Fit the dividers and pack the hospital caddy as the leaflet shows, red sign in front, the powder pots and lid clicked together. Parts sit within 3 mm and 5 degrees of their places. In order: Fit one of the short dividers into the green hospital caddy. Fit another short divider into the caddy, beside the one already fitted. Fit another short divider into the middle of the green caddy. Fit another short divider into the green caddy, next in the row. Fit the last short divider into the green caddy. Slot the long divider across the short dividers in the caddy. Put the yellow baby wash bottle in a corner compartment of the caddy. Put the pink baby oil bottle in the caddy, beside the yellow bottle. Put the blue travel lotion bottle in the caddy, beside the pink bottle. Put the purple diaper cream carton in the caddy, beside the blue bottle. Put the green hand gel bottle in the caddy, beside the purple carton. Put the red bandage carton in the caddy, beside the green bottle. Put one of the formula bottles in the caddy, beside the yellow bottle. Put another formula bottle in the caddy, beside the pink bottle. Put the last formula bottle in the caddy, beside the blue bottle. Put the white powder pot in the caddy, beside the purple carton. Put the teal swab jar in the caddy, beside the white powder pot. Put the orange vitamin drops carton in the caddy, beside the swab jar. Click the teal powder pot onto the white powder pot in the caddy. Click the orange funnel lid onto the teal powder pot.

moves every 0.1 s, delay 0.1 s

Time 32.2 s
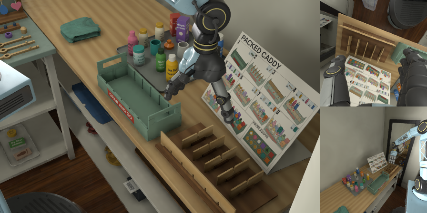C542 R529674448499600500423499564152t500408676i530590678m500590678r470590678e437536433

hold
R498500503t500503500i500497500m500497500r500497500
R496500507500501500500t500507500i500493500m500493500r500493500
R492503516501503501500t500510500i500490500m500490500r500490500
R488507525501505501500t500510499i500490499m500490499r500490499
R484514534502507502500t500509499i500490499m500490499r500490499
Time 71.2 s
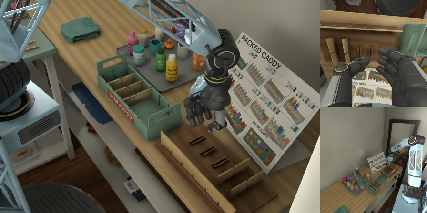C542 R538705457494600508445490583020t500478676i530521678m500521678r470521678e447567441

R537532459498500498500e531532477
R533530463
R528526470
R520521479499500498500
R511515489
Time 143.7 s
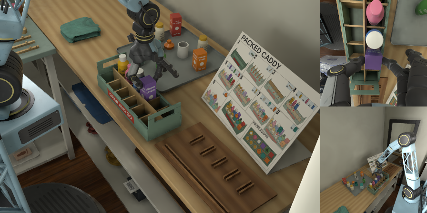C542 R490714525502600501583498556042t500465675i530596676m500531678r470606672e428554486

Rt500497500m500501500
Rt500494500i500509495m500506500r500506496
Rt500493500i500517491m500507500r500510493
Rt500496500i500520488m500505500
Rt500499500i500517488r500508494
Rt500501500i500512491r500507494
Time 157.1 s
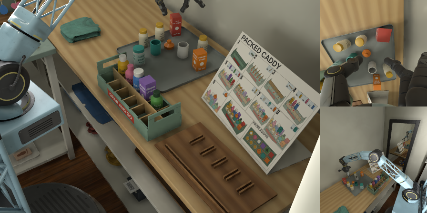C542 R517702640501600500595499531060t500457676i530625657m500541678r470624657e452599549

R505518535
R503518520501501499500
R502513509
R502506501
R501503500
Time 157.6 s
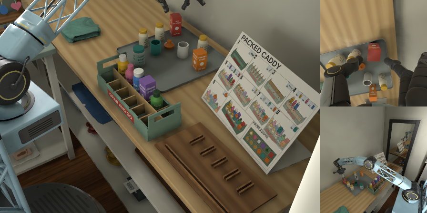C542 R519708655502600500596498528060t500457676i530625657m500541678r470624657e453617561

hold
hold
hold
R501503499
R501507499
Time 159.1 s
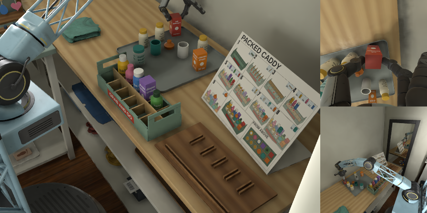C542 R519719655502600501596497528042t500465676i530625657m500531679r470624657e455620562

Rt500514496i500496503m500478492r500494505
R500497499t500522492i500493506m500465485r500493506
R500492499t500525491i500490508m500463484r500492506
R500482493500500501500t500526491i500492506m500463484r500492506
R499472485i500494504r500492506
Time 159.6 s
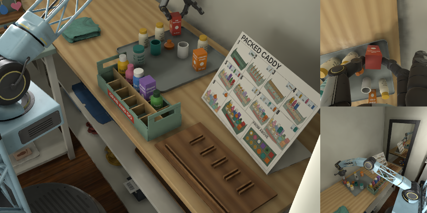C542 R519717655502600501596497528037t500468675i530613666m500528678r470617663e454619561

R498461475500499500500r500492505
R497453468500498500500i500501500r500492505
R496449461500497500500r500492505
R497450454i500503498r500492505e493449460
R496457447499497501500i500499500r500492505
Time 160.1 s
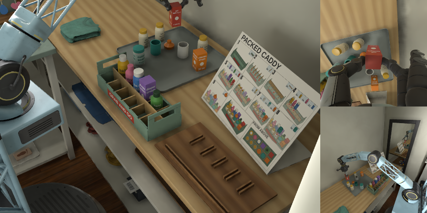C542 R518697640502600502595497531037t500468675i530607671m500529678r470605671e451600550

R496466441499497501500i500497502r500492504
R496478437499496501500
R495488434499496501500i500496502
R495496432499496501500i500499501r500497501
R495499431499497501500
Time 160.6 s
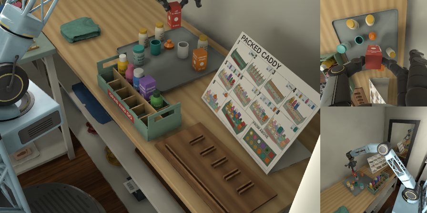C542 R516684610502600502593497537037t500468675i530604673m500529678r470596676e445576527

R494499431499496500500i500499500
R494499432499496500500i500502498
R494500432499496501500
R495500432499497501500
R495500431499496501500
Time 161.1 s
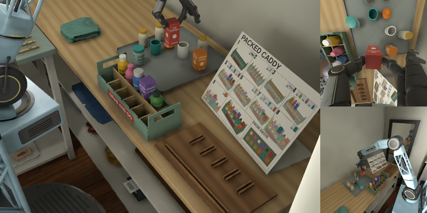C542 R512684575502600502590497543037t500468675i530601675m500529678r470594676e436562506

R495499432499496500500
R495499432499496500500
R495499432499497501500
R494500432499497501500
R494500432499496501500
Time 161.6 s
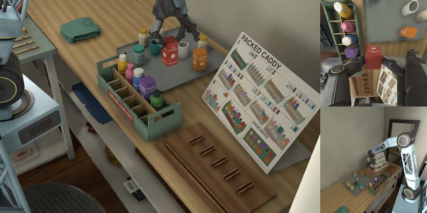C542 R510684541502600502587497549037t500468675i530601675m500529678r470594676e425553490

R494500432499496500500
R495499433499496500500
R495506436499497500500
R496517443499497501500
R497529459
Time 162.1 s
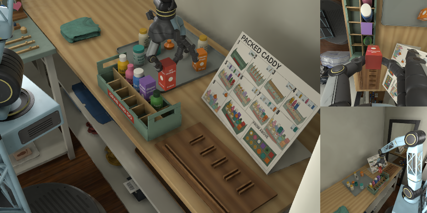C542 R507685508502600502584497555037t500468675i530601675m500529678r470594676e415549479

R499537479
R499535495
R500525501e518505500
R500513500
R500505500
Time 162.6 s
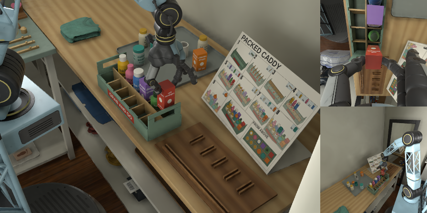C542 R506700500501600501583499556037t500468675i530601675m500529678r470594676e423551478

hold
hold
hold
hold
R500504499501499500500
R500509498502499500500
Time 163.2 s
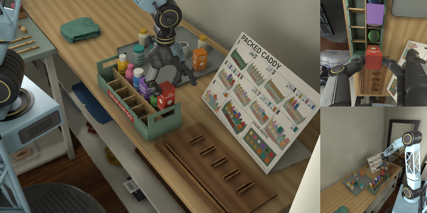C542 R506701500501600501583498555037t500468675i530601675m500529678r470594676e424551478

R500516498
R501522499
R500526500
R500527500
R499522500
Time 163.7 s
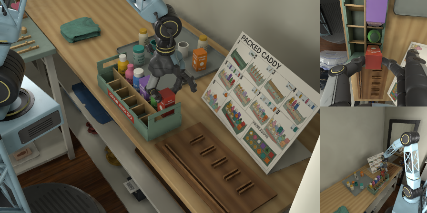C542 R506710500501600503583498556037t500468675i530601675m500529678r470594676e431554478

R499516500
R500510500
R500508500
R500505500
R500502500t500519494i500506497m500471489
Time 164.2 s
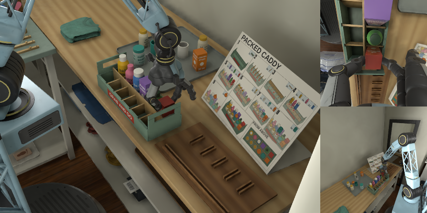C542 R506718500501600503583497556037t500468675i530601675m500529678r470594676e437557479

R500500500t500506498i500502499m500490497
Rt500499500i500499500m500500501
Rm500501500
Ri500498501
Rt500499500i500497502m500500499
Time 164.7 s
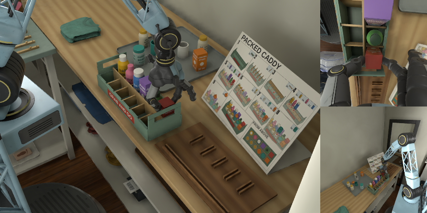C542 R506719500501600503583497556041t500466676i530601674m500531678r470594676e437557479

Rt500497500i500503499m500502500r500507497
Rt500493500i500512493m500506500r500514493
Rt500493500m500507500r500517491
Rt500496500i500516489m500504500r500516490
Rt500499500i500510493r500516489
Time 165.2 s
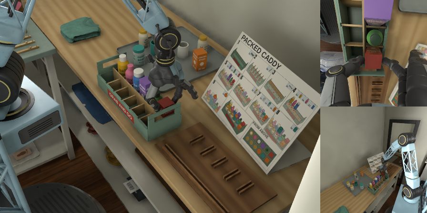C542 R506719500501600503583497556052t500461676i530608670m500536678r470606671e437557479

Rt500501500r500513490
Ri500505496
Ri500507494r500503497
Ri500507494r500503497
Rr500504496
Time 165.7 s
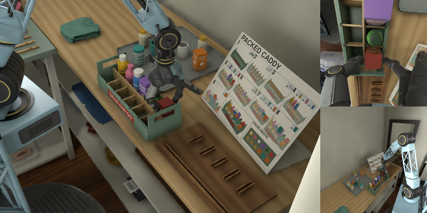C542 R506719500501600503583497556054t500460676i530620661m500538678r470622660e437557479

hold
hold
R500495500
R500488501
R500476505500498500500
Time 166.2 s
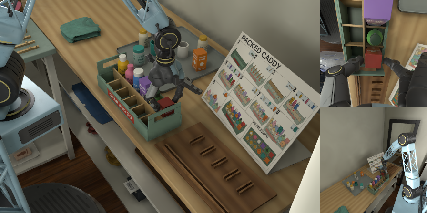C542 R506717500501600503583497556054t500460676i530624657m500538678r470621660e437557479

R499468511500496500500t500501500m500498500r500503497
R499462525500493500500t500502500m500496499
R497463540500490500500t500507499i500497502m500489498r500501499
R497474555500486500500t500501500i500500499m500498500r500504496
R497488563500483500500i500501499m500502501r500503497
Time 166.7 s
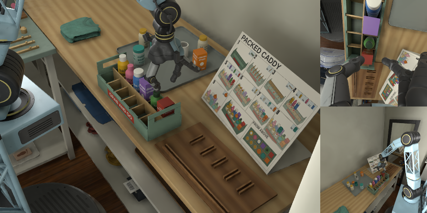C542 R506701512502600503576497565044t500464675i530623659m500531677r470620661e426552480

R497498568500481501500r500505496
R497501569500481500500r500503497
R495500568500482500500
R495500568500482500500r500505496
R496500568501482500500r500505496
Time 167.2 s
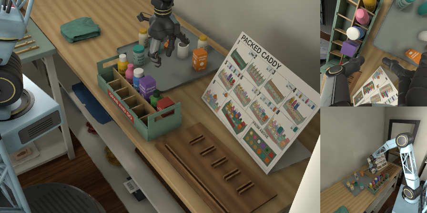C542 R504699545500600502551498586049t500462675i530625657m500535678r470619662e431555490

R497501568501481500500
R496500568501481499500r500503497
R496500568500482499500
R495500568501482499500e520519528
R496500568501482500500
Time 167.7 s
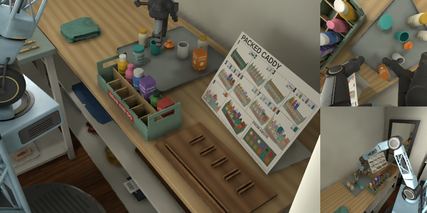C542 R502699580500600502521498598049t500462676i530625657m500535678r470624657e440563504

R497500568501482500500
R496500568500482499500
R495501568501481499500
R496501567501481499500
R496506566501482499500
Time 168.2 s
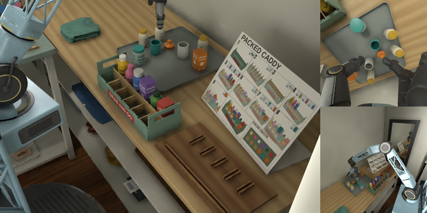C542 R500699614499600502489498599049t500462676i530625657m500535678r470624657e450575521

R496514562501484499500
R496523550501487500500
R499528535501491499500
R499524519501495499500
R499516508
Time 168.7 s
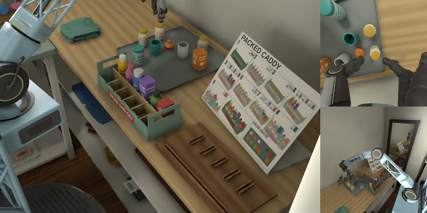C542 R499709639499600502466498594049t500462676i530625657m500535678r470624657e456593539

R500507501
hold
R500501500
hold
hold
R500505499
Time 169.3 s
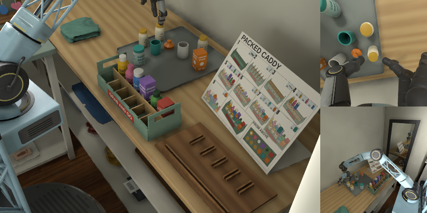C542 R499712640499600503466497594049t500462676i530625657m500535678r470624657e456596541

R501511499t500501500m500498500
R501516500t500504500m500495500
R501517500m500495500
R500515500t500504500m500495500
R500512499t500504500m500495500
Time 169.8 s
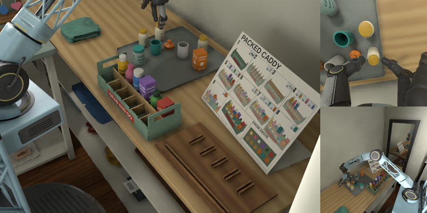C542 R499718640499600503466497594042t500465675i530625657m500531678r470624657e458598543

R500507500t500504500m500495500
R500503500t500504500m500495500
Rt500504501m500495500
Rt500504501m500495500
Rt500504500m500495500
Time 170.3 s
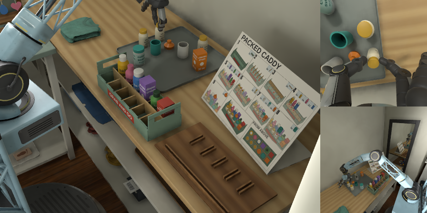C542 R499721640499600503466497594030t500470676i530625657m500524678r470624657e458599543

Rt500505500m500494500
R500497500t500505499i500499501m500493498r500499501
R500492500t500512496i500495504m500481493r500494505
R500482500t500520492i500493506m500470486r500493506
R500470500t500522491i500493506m500467484r500492506
R500457500t500523490i500492506m500466482r500492506
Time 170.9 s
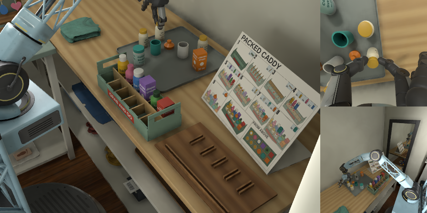C542 R499718640499600503466497594024t500474676i530621660m500521678r470620661e457598543

R500445500i500492506m500465482r500492506
R498439496499498500500t500523491i500492506r500492505
R494437489499495500500i500492505r500492505e490475479
R487446476500490501500i500492505r500492505e490469469
R480460460500484501500i500494504r500492505e487462459
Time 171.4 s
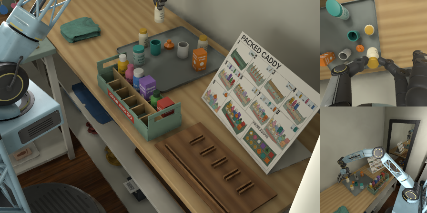C542 R498691638500600503463497593023t500475675i530610669m500521678r470608669e452587536

R474476449499480500500i500493504r500492505e484460454
R470489444499477500500r500493504e482462452
R469497442499476501500i500498501
R468500440499476501500i500498501
R468500440499476501500
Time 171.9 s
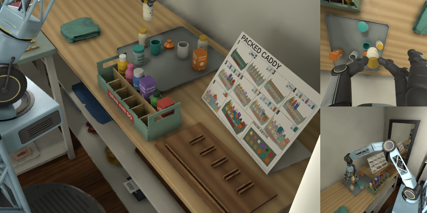C542 R485679615499600503434497575023t500475675i530601674m500521678r470598675e444568513

R468501440499475501500
R469501441499475501500
R469501441499476501500
R468500441499476501500
R468500440499476501500
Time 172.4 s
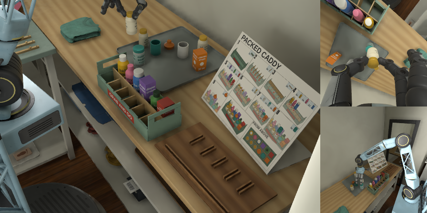C542 R469679586498600502409497541023t500475675i530600675m500521678r470597676e428554492

R469501442499477500500
R472503446499478500500
R475508452499480501500i500498500r500499500
R480525462498485501500
R486542474499489501500i500498501r500499500
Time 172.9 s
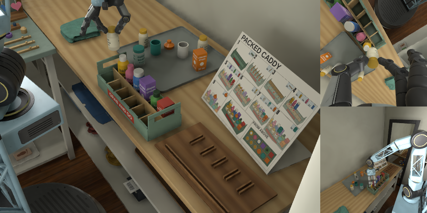C542 R454681559498600501400498502023t500475675i530599675m500521678r470597676e400546481

R493548487i500497501r500498500
R498540495
R498527499e533507503
R499516500
R500507500
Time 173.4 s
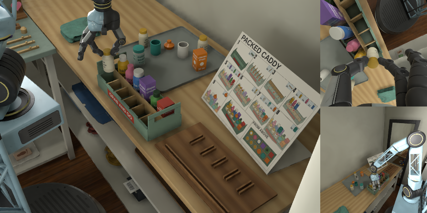C542 R451700552497600500400497493023t500475675i530594676m500521678r470594676e412548482

hold
R500500500
hold
hold
hold
R501504500501500501500
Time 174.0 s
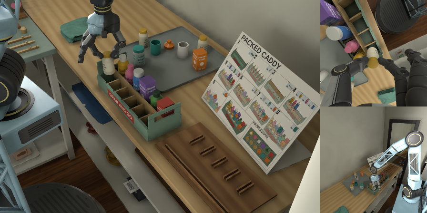C542 R451702552497600500400497493023t500475675i530594676m500521678r470594676e414549482

R502509499502500502500
R502517498503500502500
R501522498
R500526500
R500527500
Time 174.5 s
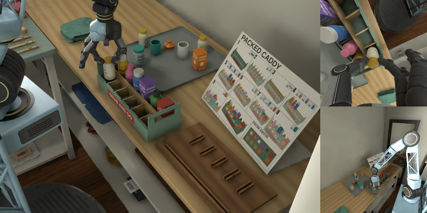C542 R451709551495600503400495493023t500475675i530594676m500521678r470594676e421551482

R500523500
R499517499501500500500
R500511500
R500507500
R500504500
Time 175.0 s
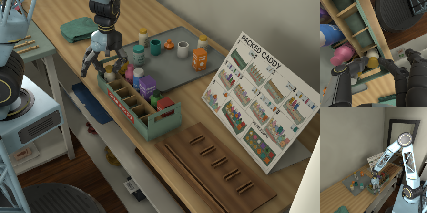C542 R451719551495600504400495493023t500475675i530594676m500521678r470594676e431555486

R500502500t500517494m500472487
Rt500506498m500490497
Rt500499500m500500501
R500500500m500501500
Rt500499500
Rm500500499
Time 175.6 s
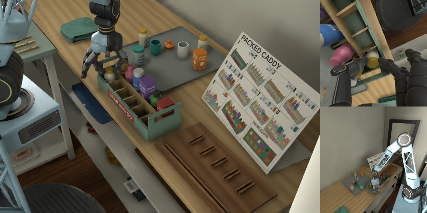C542 R451720551495600504400495493027t500472676i530594676m500523679r470594676e432555487

Rt500497500i500502499m500502500r500502499
Rt500493500i500511494m500509500r500511495
Rt500490500i500520489m500511499r500520489
Rt500494500i500520488m500507499
Rt500498500i500514491r500516490
Rt500502500i500511492r500512492
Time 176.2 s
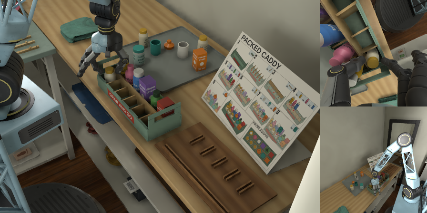C542 R451720551495600504400495493044t500464676i530611667m500532678r470610668e432555487

Rt500502500i500509493r500509493
Rr500505496
Rr500504496
Rr500503497
Ri500501499
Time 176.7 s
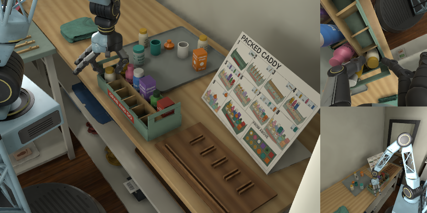C542 R451720551495600504400495493043t500466676i530624658m500532677r470623659e432555487

hold
hold
R500494500
R500487500t500497500m500502500
R503474502500502500500t500496500m500503500
R508464505499505500500
